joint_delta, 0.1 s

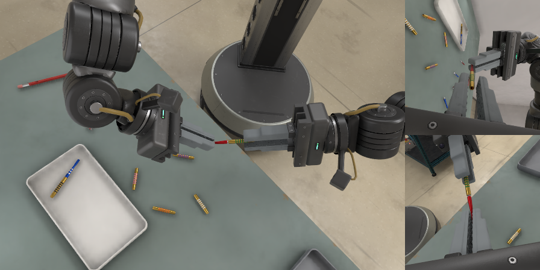R joints 108 42 -120 55 -44 74 -142, 649 -325 128, 2 83 -55, 100 4 9, 3. L joints 100 -11 -136 49 33 23 -164, 645 -249 141, 6 -97 -25, -31 -26 92, 13. Torso joints 570. Camera 875 -381 636, -42 9 -90, -4 99 11

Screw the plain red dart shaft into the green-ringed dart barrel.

R489549561568511417494497 L485523586525413520690500
